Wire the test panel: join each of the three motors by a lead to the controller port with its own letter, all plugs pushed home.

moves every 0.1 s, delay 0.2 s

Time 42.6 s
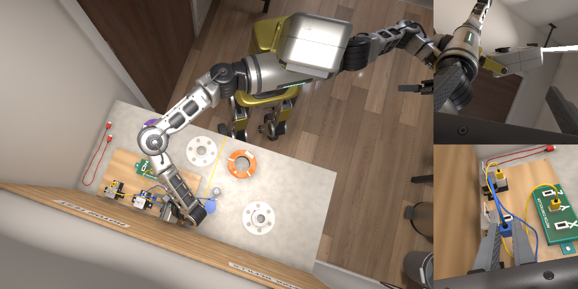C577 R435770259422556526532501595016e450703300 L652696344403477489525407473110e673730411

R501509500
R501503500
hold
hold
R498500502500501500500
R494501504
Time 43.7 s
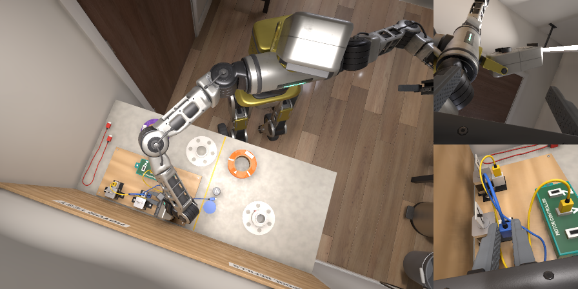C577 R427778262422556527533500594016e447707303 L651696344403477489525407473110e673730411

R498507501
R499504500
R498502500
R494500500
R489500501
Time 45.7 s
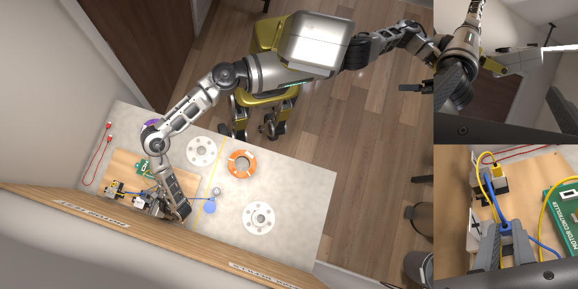C577 R421784263420554528534502594016e447712303 L652696344403476489526407473110e673730411

R498506500
R498503500
R498501500
hold
hold
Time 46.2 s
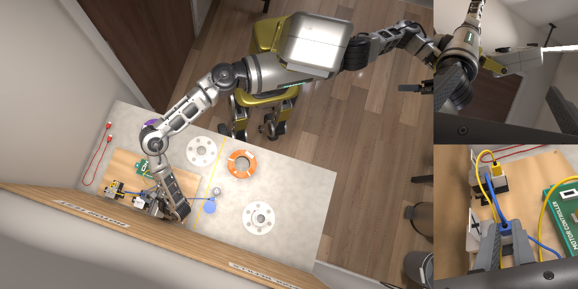C577 R421784263422556528534501594016e446712304 L652696344403477489525407473110e673730411

R499501500500500500510
R499501500500500500508
hold
hold
R500500500500500499500
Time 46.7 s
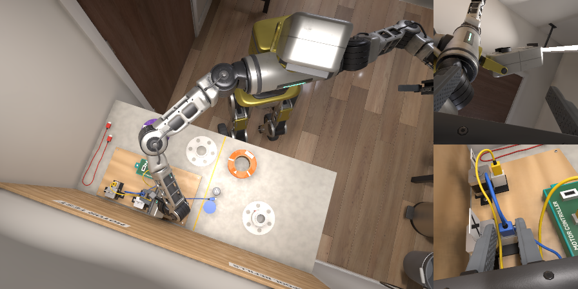C577 R421784263422556528534501594024e446711304 L651696344403477489525407473110e673730411

R500499500499499496500
R500497500497499493500
R500497500496500491500
R500498500497500490500
R499500500498499493500
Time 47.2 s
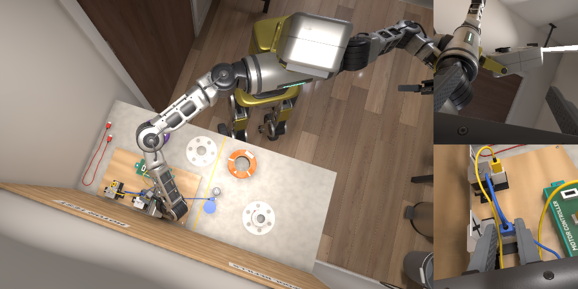C577 R421783263427564525533501594024e443710308 L652696344403477489525407473110e673730411

R499502501499500497500
R500501500499500499500
hold
hold
R500500500500500500476
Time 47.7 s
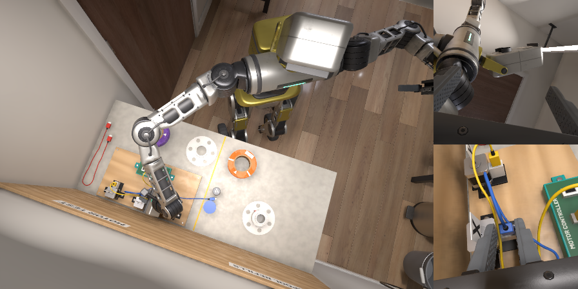C577 R420783263432570523532500595024e441709311 L652696344403477489525407473110e673730411

hold
hold
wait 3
R500504500
R500508500
R500512500
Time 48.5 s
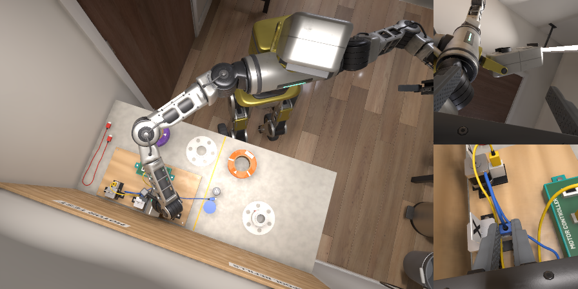C577 R420783263432570523532501595016e441709310 L652696344403477489525407473110e673730411

R499515501
R499516500
R499514500
R499509500
R499505500
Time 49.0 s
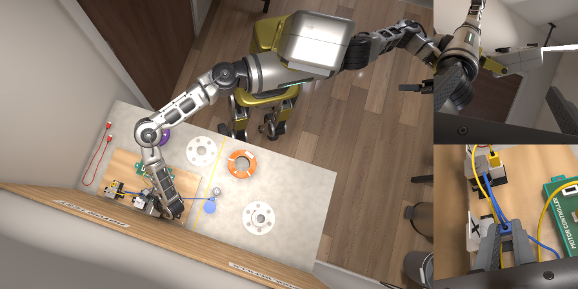C577 R421784263430568524533501594016e442710309 L652696345403476489526407473110e673730411

R499502500
R499499500
hold
hold
hold
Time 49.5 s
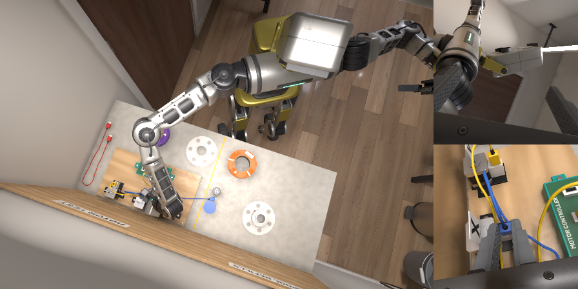C577 R420784263432570523532500595016e441709311 L651696344403477489525407473110e673730411

hold
R500499500500500501510
R500499500500500501508
hold
hold
hold
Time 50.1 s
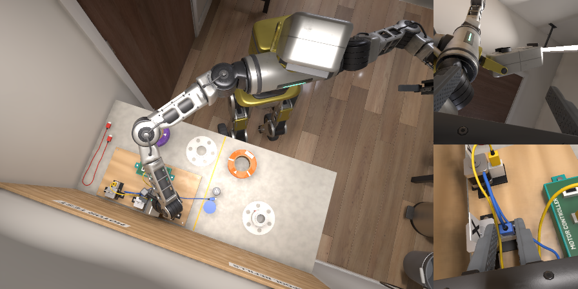C577 R420784263432569523532500595024e441709311 L652696344403477489525407473110e673730411

R503497499
R506493498
R511485496500500500503
R516478495500500499506
R519477495500498497500
R522481498500496493500
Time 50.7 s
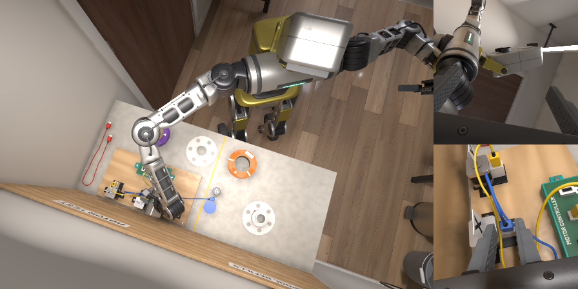C577 R424779262432569523532500595030e441708311 L651696344403477489525407473110e673730411

R526493502499492487500
R531505504498489482505
R538512503497489478500
R545514500497489475500
R551512496498490473500
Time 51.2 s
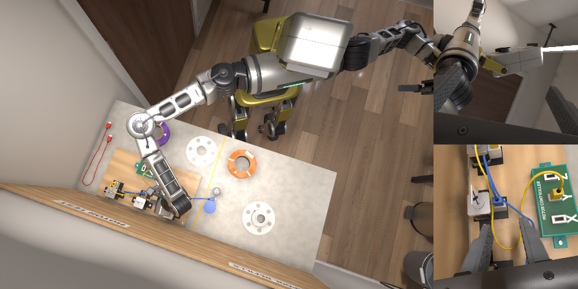C577 R439775263447584513519496598035e437706318 L651696344403477489525407473110e673730411

R555508492497492472500e500497500 Le500500500
R557504490496495472500
R556502489496497473500
R547506491496499477500
R535510494496500483500
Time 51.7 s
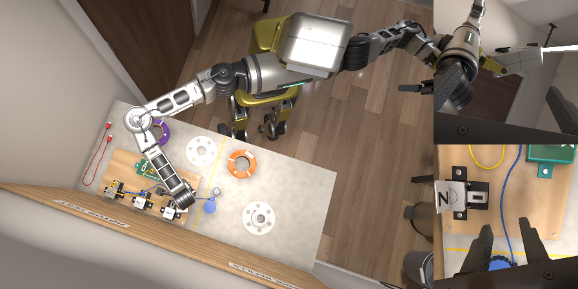C577 R471779260499600503501497600035e436706318 L652696344403477489525407473110e673730411

R520510497498501490500
R508509498
R502506499500500499500
R500502500
hold
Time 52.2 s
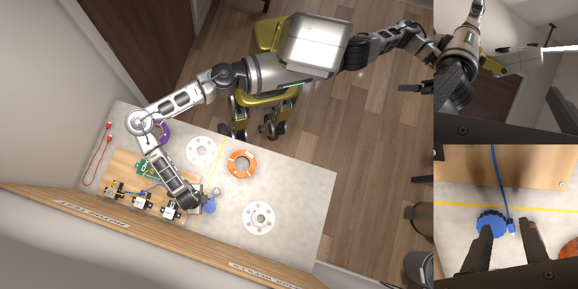C577 R481784258516599500501500600035e437707317 L652696344403477489525407473110e673730411

hold
R500503500500500497500
R500507501499500493490
R499513502499500487500
R498517502500500482495
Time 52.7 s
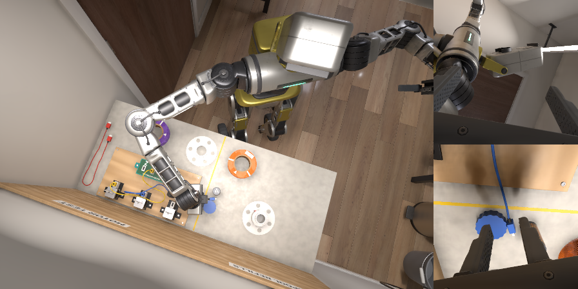C577 R481785258519598500501500600035e437708318 L652696344403477489525407473110e673730411

R498519501500500483500
R499519501499500486500
R500517501499500491500
R500514501
R500510500
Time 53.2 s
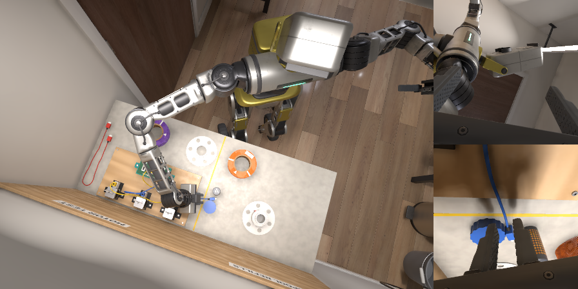C577 R481794259546589500501500600020e436711319 L652696344403477489525407473110e673730411

R499506500500500500491
R500503500
hold
hold
R500500500500500500489
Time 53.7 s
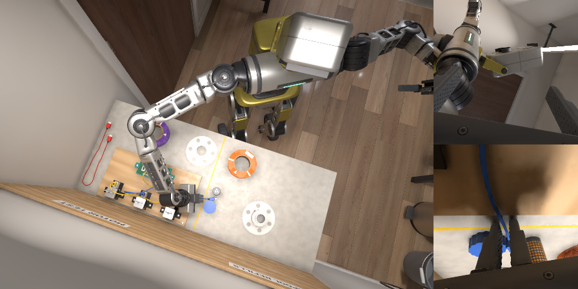C577 R481798259547588499501500600011e437712318 L651696344403477489525407473110e673730411

hold
hold
hold
R498497500
R496493501
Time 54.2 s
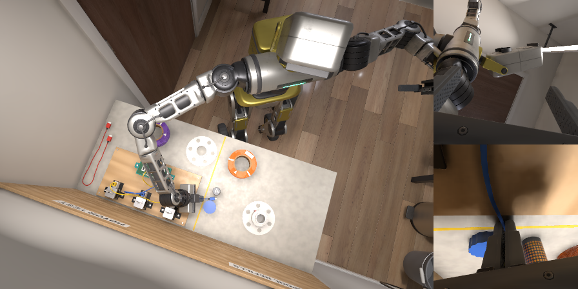C577 R481798259547588499501500600002e437712318 L652696344403477489525407473110e673730411

R491490503
R485488506
R484489512
R486492518
R496496526500499500500
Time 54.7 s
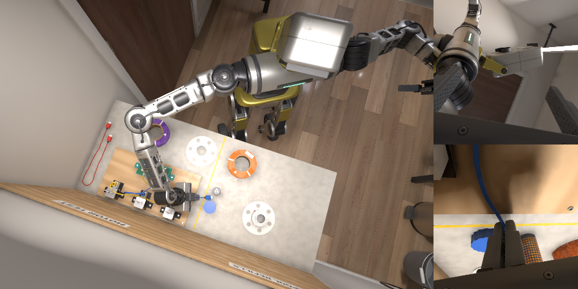C577 R475793262547588499501500600002e434710324 L652696344403477489525407473110e673730411

R506499532
R515501533500498500500
R521502531500497500500
R522505525501496500500
R520508518501497499500
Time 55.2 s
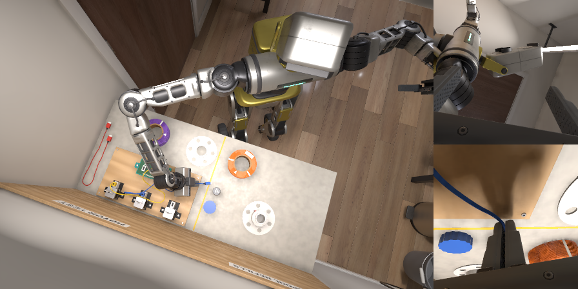C577 R479793278547588500498501600002e430708336 L652696344403477489525407473110e673730411

R516510511500498499500
R511511506
R507508502
R504505501500500500518
hold
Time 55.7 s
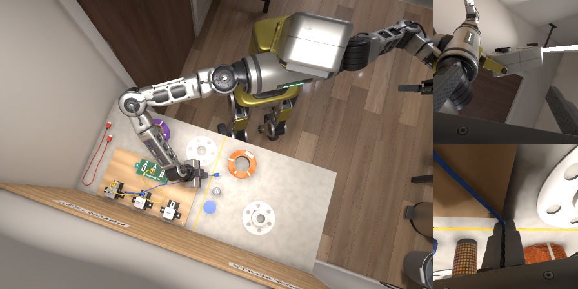C577 R486797284547588502494500600002e430708334 L652696344403477489525407473110e673730411

R501501500
hold
R500499500
R500496500
R500492499500500501504
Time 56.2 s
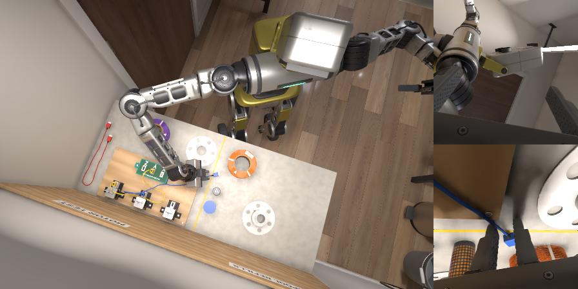C577 R487798284547588502494500600020e430708334 L652696344403477489525407473110e673730411

R502486499500500502500
R505481500500500503511
R509480501500500505500
R511481501500500507503
R509486500500500506500
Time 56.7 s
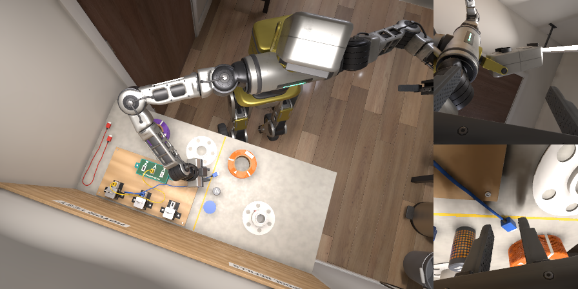C577 R489790284543590502494500600033e430707337 L651696344403477489525407473110e673730411

R506491500500500504500
R503496500500500502500
hold
hold
hold
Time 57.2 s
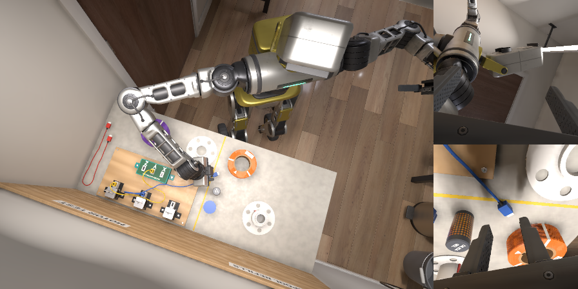C577 R492785284536593502495500600036e430707336 L652696344403477489525407473110e673730411

R501502500500497497500
R502506500501494493494
R503511500503490487500
R504514500505486482495
R504516500505484479500
R504516500503485480500e508508472
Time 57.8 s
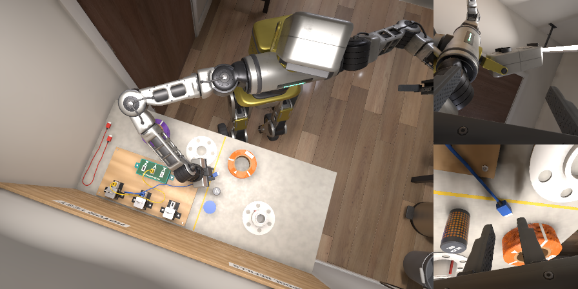C577 R493789285549587510483498598025e431709331 L652696344403477489525407473110e673730411

R503515500502489485500
R502512499501493491500
R501510501
R500505500
R500502500
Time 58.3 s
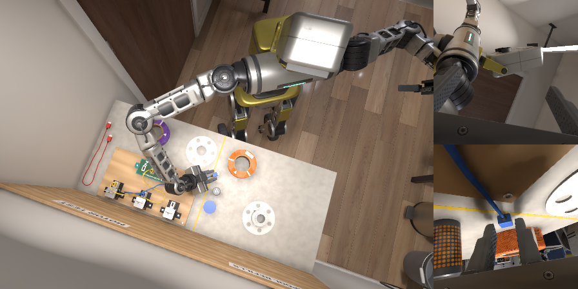C577 R494797285566570527462500593025e436713320 L652696344403477489525407473110e673730411

R500501500500500500475
hold
hold
hold
hold
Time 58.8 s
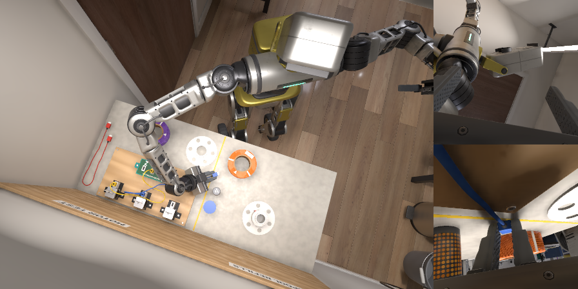C577 R494798285566570527462500593016e436713320 L652696344403477489525407473110e673730411

hold
R500494500
R501488500
R501483500502499503500
R502480501505498506500
R502485503510497512500
R501493505513495518500
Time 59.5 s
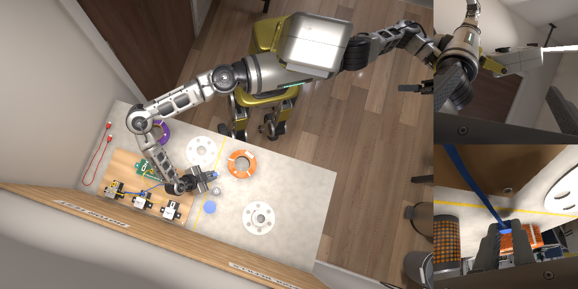C577 R495792285564571529462497592016e435711322 L651696344403477489525407473110e673730411

R498499505514495524500
R493502506514496527500
R486503507513497529500
R481502506510497530500
R476499505507498531500e512493482
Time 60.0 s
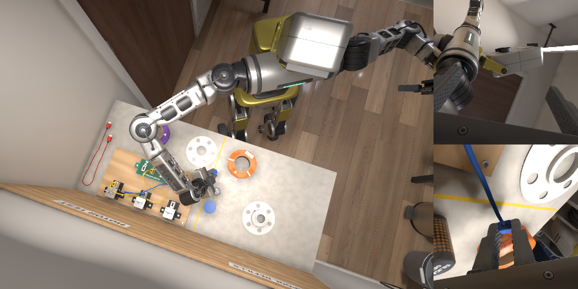C577 R493790287529581551464460584016e442710310 L652696344403477489525407473110e673730411

R472496503503500532500e510492486
R468493501499501531500e507491490
R465491499495501531500e503492496
R463486496491502530500
R463482493488503528500
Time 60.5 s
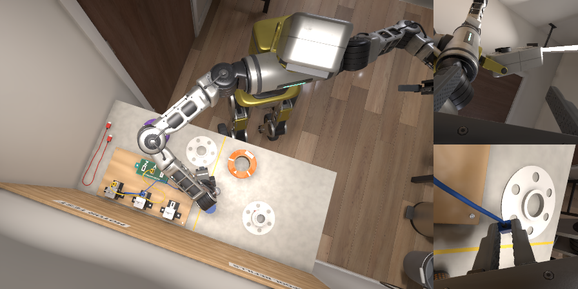C577 R477788289479581555494443582016e446706304 L652696344403477489525407473110e673730411

R465478491484504526500
R466476490481505524500
R469476489479506521500
R473479489480506517500
R479492492485504511500
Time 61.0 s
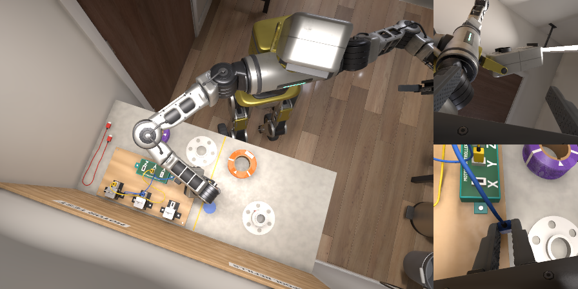C577 R458777284443575534524475594016e441703310 L652696344403477489525407473110e673730411

R484505496490503507500
R490511499
R495511500499500501500
R498507501
hold
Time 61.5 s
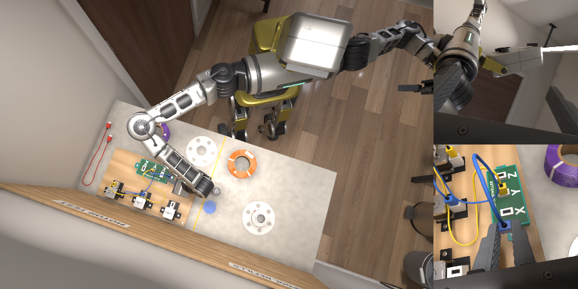C577 R449776281434572522532500595016e439704314 L651696344403477489525407473110e673730411

hold
hold
R497501501
R492503503500500499500
R484506506499501499500
R479508508499501499500
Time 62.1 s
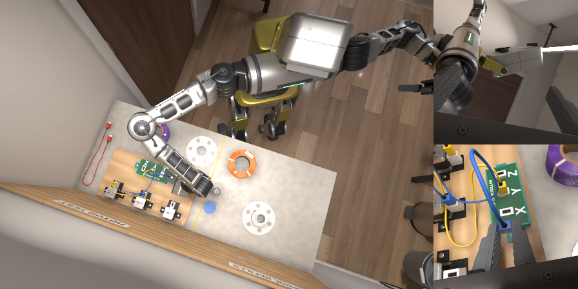C577 R448777281434572522531500595016e438705315 L652696344403477489525407473110e673730411

R481510507
R487511505e496507510 Le500500500
R494508502
R498506501
R500505500
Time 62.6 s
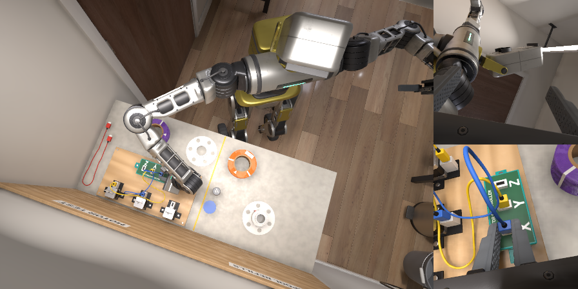C577 R439782284435573522532500595016e435708321 L652696344403477489525407473110e673730411

R500506500
R500507500
R500509500
R500514500
R500517501500500498500
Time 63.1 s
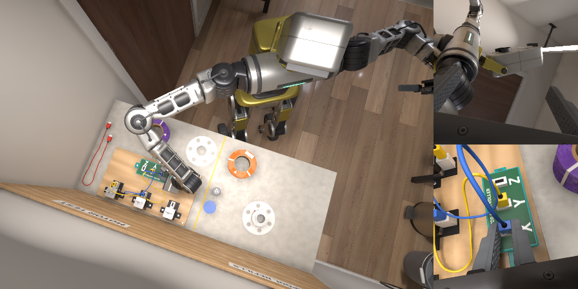C577 R439785284434572522532501595016e436708320 L652696344403477489525407473110e673730411

R500514501
R500513501
R500509500
R500505500
R500503500
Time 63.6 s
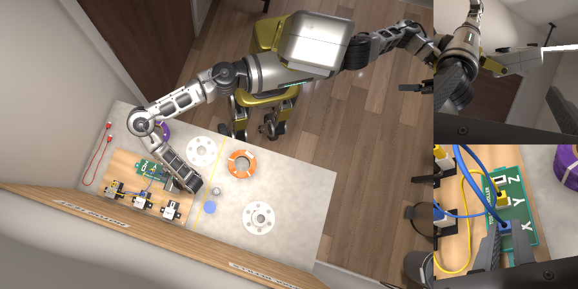C577 R439786284433571522533501595016e436708318 L652696344403477489526407473110e673730411

R500501500
R500500500
hold
hold
R500500500500500500510
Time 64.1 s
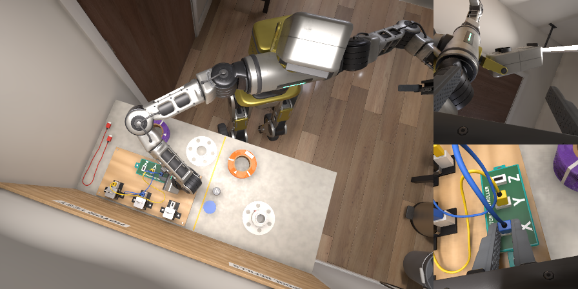C577 R438786284435573522532500595016e436708320 L652696344403477489525407473110e673730411

R500500500500500500508
hold
hold
R501500500
R503497499
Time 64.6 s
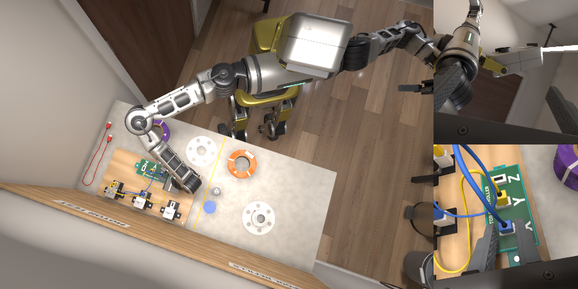C577 R438786284435573522532500595024e436708320 L652696344403477489525407473110e673730411

R506492498
R511482496
R516474493500499499500
R514471490499497495500
R508472488498494490500
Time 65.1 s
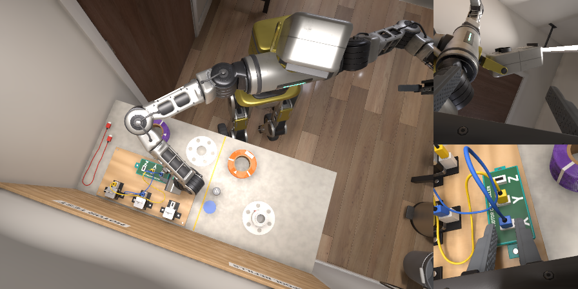C577 R443778282436573522532500595024e436707319 L651696344403477489525407473110e673730411

R497478486497488485500
R486485484497482482500
R478490482497477483500
R473492483498473485500
R473495485500470488500
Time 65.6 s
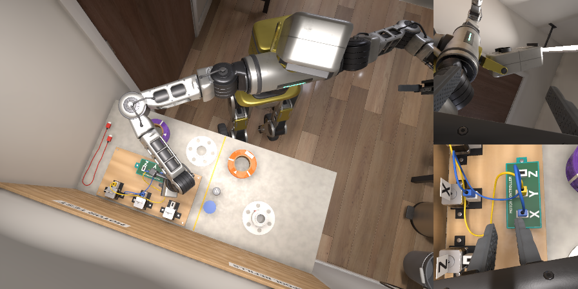C577 R440768274455589503505499600024e430708334 L652696344403477489525407473110e673730411

R474498488501469490500
R477502492502469491500
R481505497503469491500
R486510500505469492500
R491516502505471493500e500503504
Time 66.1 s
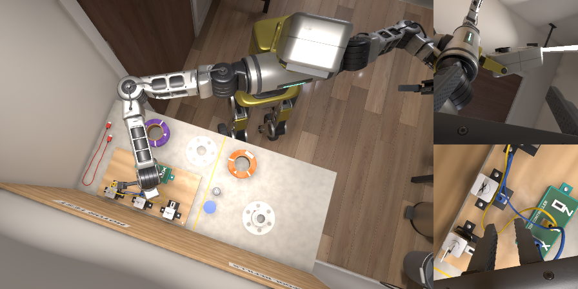C577 R427767268478597487450500586024e428710346 L652696344403477489525407473110e673730411

R495522504504478495500e500503501
R497523504503485496500e501503499
R499520502502492498500 Le499501499
R500514500
R500507501
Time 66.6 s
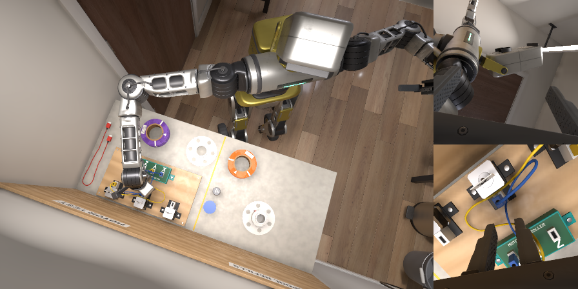C577 R424778269492599489422501563024e429711347 L651696344403477489525407473110e673730411

R500501500500500500500
R500500500
hold
R500501500
R500504500
R500508500500500500496
R500514500
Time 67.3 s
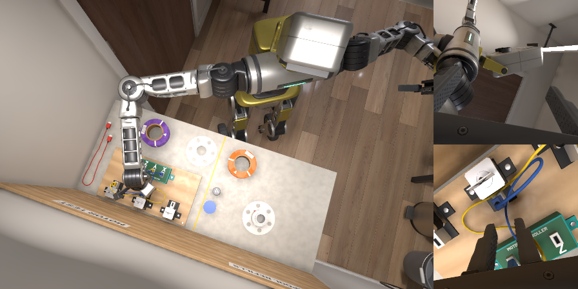C577 R424780270492599489422500563024e429711346 L652696344403477489525407473110e673730411

R500520501
R500520501
R500517500
R500512500500499501500
R500507500
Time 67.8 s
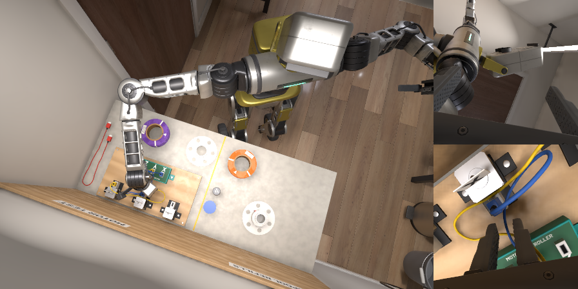C577 R424789270492599489422500563020e429710343 L652696344403477489525407473110e673730411

R500502500500500500500
hold
R500500500
R500500500500500500491
hold
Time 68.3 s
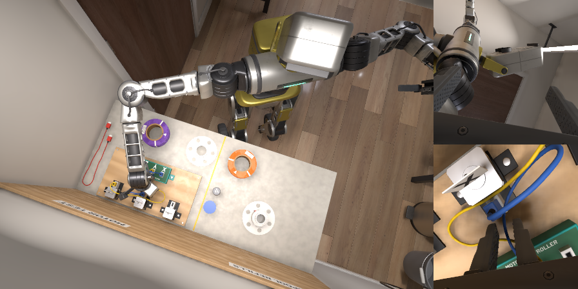C577 R424791270491599489422500562020e429710343 L652696344403477489525407473110e673730411

hold
hold
R500500500500500500489
hold
hold
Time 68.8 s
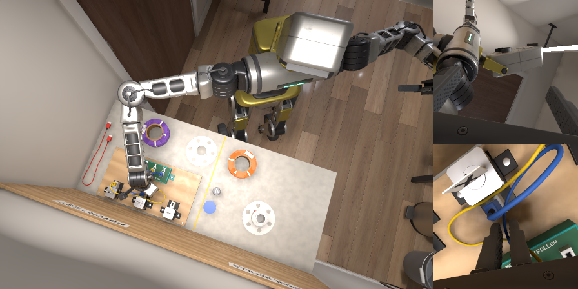C577 R424791270491599489422500562002e429710343 L652696344403477489525407473110e673730411

hold
R499500501500499500500
R497500501500497500500
R494501502500495500500
R491501504500494500500
R490503504500493500500
